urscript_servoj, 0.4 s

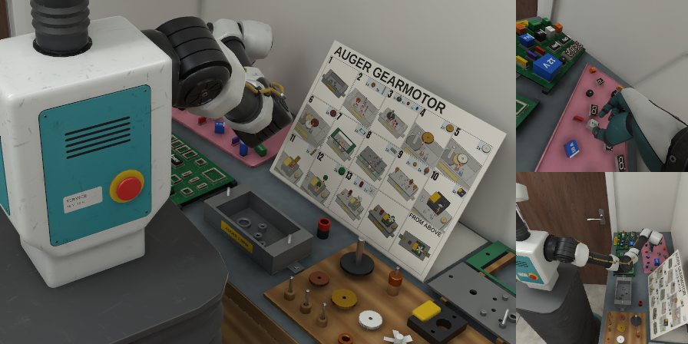R joints 25 41 63 51 -59 -23, 513 -553 49, 0 0 -100, 100 4 0, 10, tips 15 29 125, 15 65 126, 6 43 74, -10 40 66, -21 39 60. Torso joints 447. Base. Camera -884 334 1039, 66 -48 -58, -55 -83 6
servoj([0.4322, 0.7236, 1.0964, 0.8822, -1.0248, -0.4043])
rq_move(228)
set_thumb([0.015, 0.029, 0.125])
set_index([0.015, 0.065, 0.126])
set_middle([0.006, 0.043, 0.074])
set_ring([-0.010, 0.040, 0.066])
set_little([-0.021, 0.039, 0.060])
set_torso([0.447])
set_base([0.000, 0.000, 0.0000])

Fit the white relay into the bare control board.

servoj([0.4199, 0.7276, 1.1132, 0.8835, -1.0248, -0.3955])
rq_move(229)
set_middle([0.006, 0.043, 0.073])
set_base([0.000, 0.000, -0.0001])
